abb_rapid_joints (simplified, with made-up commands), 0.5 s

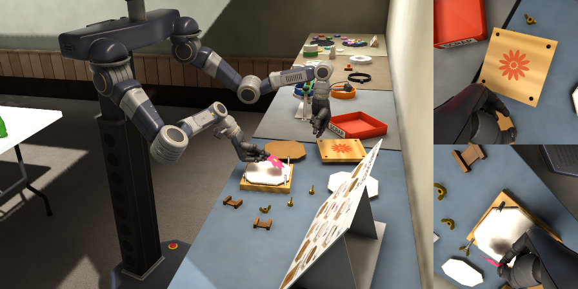R joints 9 57 -99 96 14 -75 -99, 491 71 947, 94 29 -18, -17 -5 -98, 0, tips 15 40 124, 17 53 126, 7 44 69, -10 41 61, -21 40 55. L joints 22 59 -14 46 18 -106 71, 599 302 963, -10 -67 -74, -11 -73 67, 10, tips 15 -29 124, 15 -65 125, 7 -43 74, -10 -40 66, -21 -39 59. Torso joints 651. Base. Camera 1054 -1172 1658, -47 77 -44, 86 51 -5
T_ROB_R: MoveAbsJ [9.2,57.1,-99.3,95.5,13.7,-75.2,-99.2], v10, fine, tool0;
T_ROB_R: g_MoveTo 0.0;
T_ROB_R: Set_thumb [15.2,40.4,124.4];
T_ROB_R: Set_index [16.6,52.9,125.8];
T_ROB_R: Set_middle [6.7,43.5,68.7];
T_ROB_R: Set_ring [-10.3,40.8,60.9];
T_ROB_R: Set_little [-21.4,40.3,55.2];
T_ROB_L: MoveAbsJ [21.7,59.3,-14.0,46.3,17.6,-106.2,71.3], v10, fine, tool0;
T_ROB_L: g_MoveTo 9.7;
T_ROB_L: Set_thumb [15.1,-29.2,124.1];
T_ROB_L: Set_index [15.2,-64.7,125.3];
T_ROB_L: Set_middle [6.5,-43.1,73.7];
T_ROB_L: Set_ring [-10.1,-40.1,65.8];
T_ROB_L: Set_little [-21.5,-38.6,59.3];
Set_torso [650.6];
Set_base [0.0,0.0,0.0];

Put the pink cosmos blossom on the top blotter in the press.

T_ROB_R: MoveAbsJ [6.9,59.0,-92.7,90.9,34.2,-79.0,-109.3], v80, fine, tool0;
T_ROB_R: Set_thumb [16.0,46.1,122.7];
T_ROB_R: Set_index [17.3,48.1,124.1];
T_ROB_R: Set_middle [6.6,43.5,69.2];
T_ROB_R: Set_ring [-10.5,40.9,60.6];
T_ROB_R: Set_little [-21.0,40.3,55.2];
T_ROB_L: g_MoveTo 9.4;
T_ROB_L: Set_thumb [15.1,-28.6,123.7];
T_ROB_L: Set_index [15.1,-64.6,125.1];
T_ROB_L: Set_middle [6.4,-43.4,73.3];
T_ROB_L: Set_ring [-10.1,-40.0,65.8];
T_ROB_L: Set_little [-21.2,-38.7,59.4];
Set_base [-0.1,-0.1,0.0];
